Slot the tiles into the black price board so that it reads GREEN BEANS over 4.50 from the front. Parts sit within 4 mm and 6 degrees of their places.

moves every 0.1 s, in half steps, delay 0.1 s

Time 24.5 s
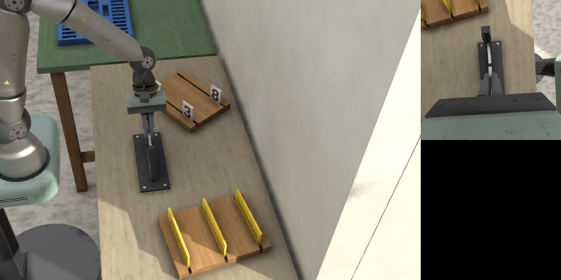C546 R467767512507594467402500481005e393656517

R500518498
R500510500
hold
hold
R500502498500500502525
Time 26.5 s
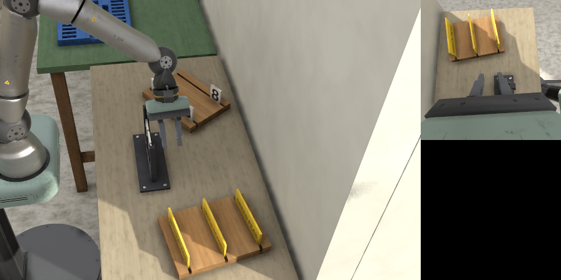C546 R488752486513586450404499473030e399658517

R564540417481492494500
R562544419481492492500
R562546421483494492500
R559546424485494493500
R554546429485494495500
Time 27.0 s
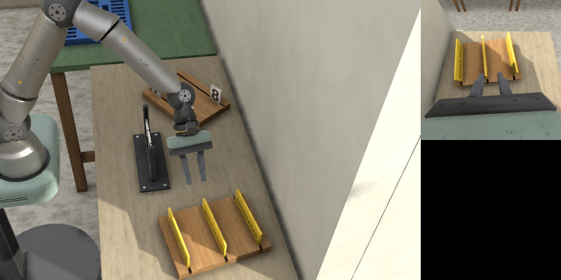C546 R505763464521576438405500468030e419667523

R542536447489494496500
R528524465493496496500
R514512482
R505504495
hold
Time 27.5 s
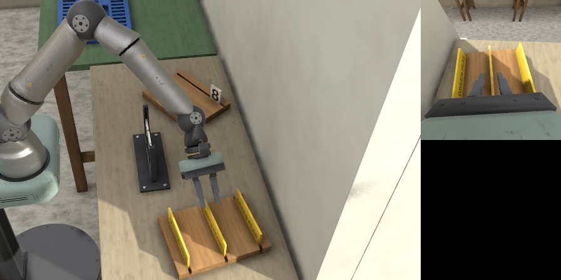C546 R513770453525570433406500465030e432677524

hold
R502514490
R507526477
R511538466
R513542460
R511536466
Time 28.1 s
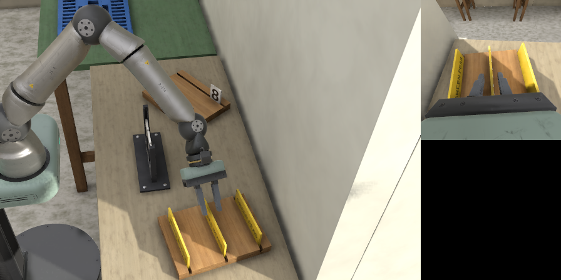C546 R514775449525570433406500465030e436680523

R507524475
R504512489
hold
hold
R498500500500500500470
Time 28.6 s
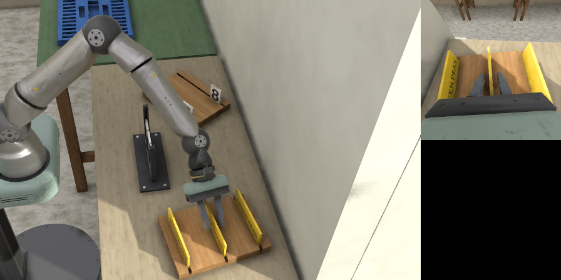C546 R516781443525570433406500465030e441685520

hold
R500500500
hold
hold
hold
R500480500
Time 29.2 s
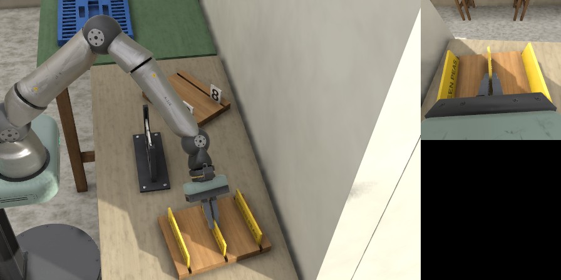C546 R516781443525570433406500465005e441685520

R500460502
R492454511
R483456523500502500500
R468452544500504500500
R456450564502504500500e438458532
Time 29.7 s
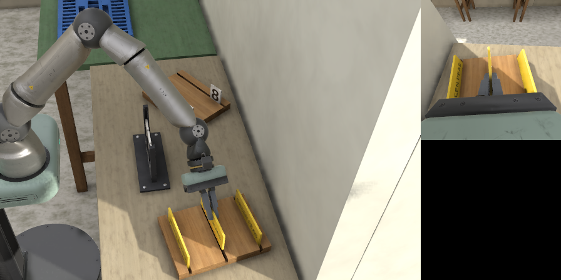C546 R514772445525570433406500465005e435678520

R446452574502506500500e431456535
R442454580502506500500e427458526
R442454580500506502500e425460515
R442456582500508502500e425464507
R442458582502508500500e426466501
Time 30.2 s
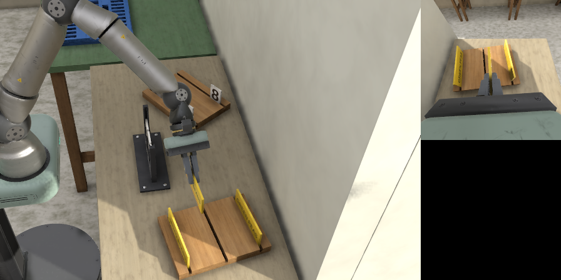C546 R500759465522571433405500469005e415666527

R440460583502506500500
R440460583502506502500
R442462584502508502500
R442462584502508500500
R440464583502506500500
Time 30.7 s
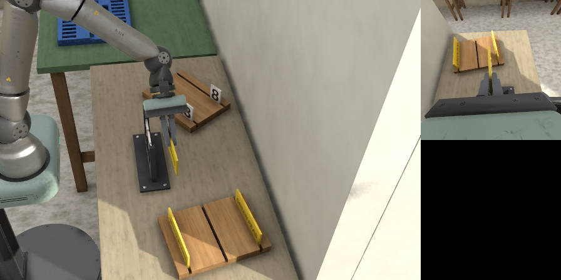C546 R484748488517572433403500475005e396658524

R440470581502506502500
R447478577502506502500
R461490557500506500500
R474502535500504500500
R488506518
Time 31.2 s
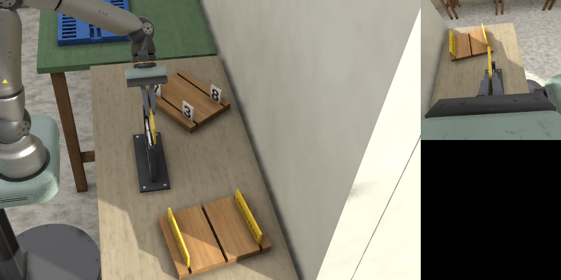C546 R469741508514573433402500480005e387655519

hold
hold
hold
R500508500
R500516500
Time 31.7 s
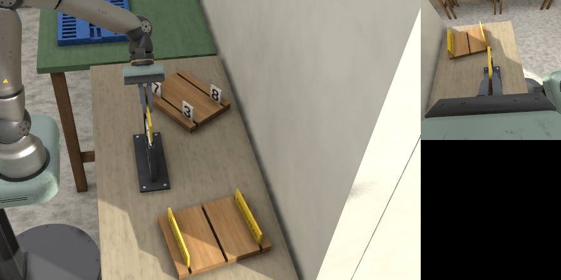C546 R468742511513573433402500480005e386655519

R501518496
R501520494
R501522496498500500500
R500526500496500499500
R500532502494500499500
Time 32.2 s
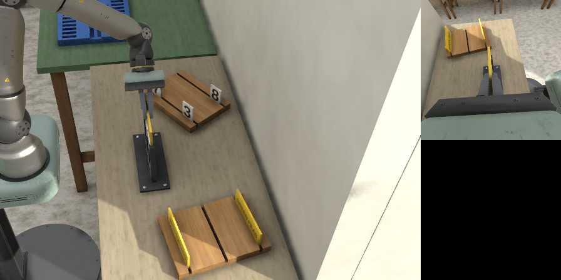C546 R468747510513573433402500480005e388656522

R500536502494500499500
R500534500496500499500
R500528500
R500518500
R500510500
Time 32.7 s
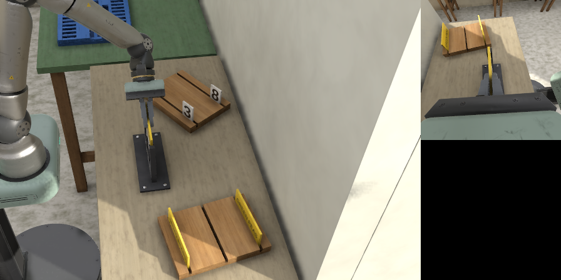C546 R468756510514570430402500481005e392658529

Re498502510
hold
hold
hold
hold
R500500500500500500525
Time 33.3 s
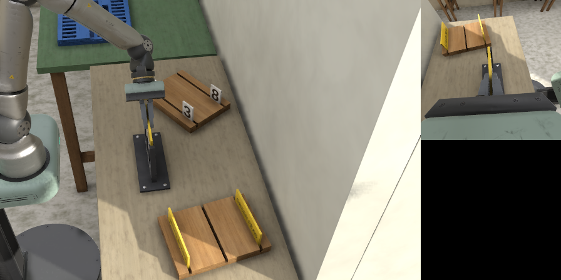C546 R468757511514570430402500481005e392659530

hold
hold
hold
R499494504
R497480516
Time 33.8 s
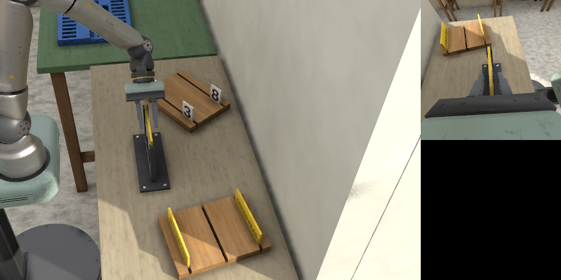C546 R468756511514570430402500481030e392659530

R494460527
R492440539
R491428543500500500540
R492424537500500500540
R496432530500500500540
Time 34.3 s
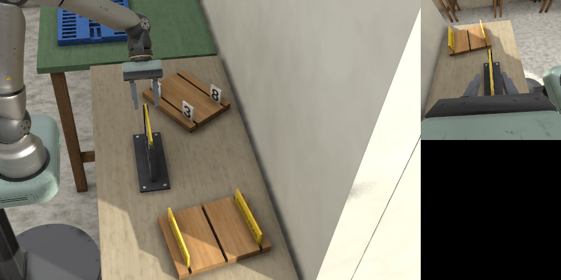C546 R466742520514571431402500480062e388657526

R498450520500500500539
R498470512
hold
R500498502
hold
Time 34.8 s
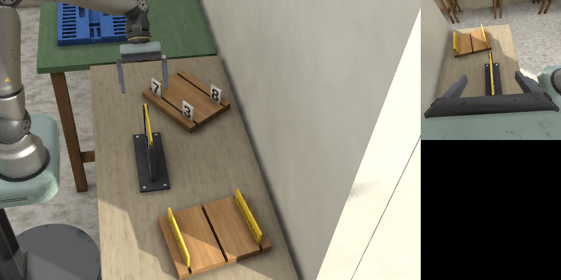C546 R465732523514571431402500480109e385655522

hold
hold
hold
hold
hold
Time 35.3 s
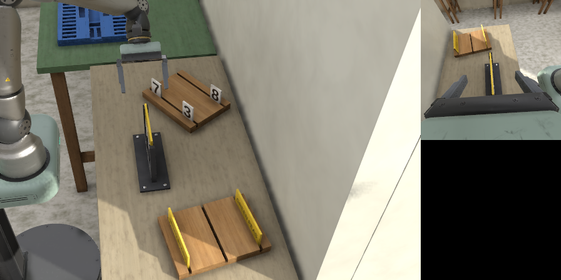C546 R465732524514571431402500480109e385655522

hold
hold
hold
hold
hold
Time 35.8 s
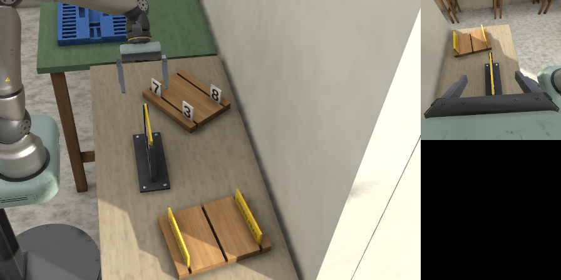C546 R465732524514571431402500480109e385655522

done
